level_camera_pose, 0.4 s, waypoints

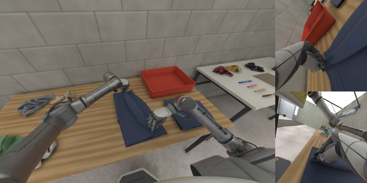R 89 539 252, -36 89 -29, -90 -41 -14, 0, tips 17 40 135, 26 53 135, 8 52 136, -11 52 131. L -121 567 628, -16 94 30, -88 0 -47, 1, tips 17 -41 134, 24 -59 136, 6 -58 136, -11 -51 132. Base. Head -14 43. Camera 631, 0 69 73, 100 0 0
R522635313464589471410459486000t500500500i500500500m500500500r500500500 L470642407484594530412500453001t500500500i500500500m500500500r500500500 B500500500 E500500

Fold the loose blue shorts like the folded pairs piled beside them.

R527640314464589471410459486000t505537481i493480490m497489494 L472645408480594526413495451000t504465483i497521490m500512494r500499500
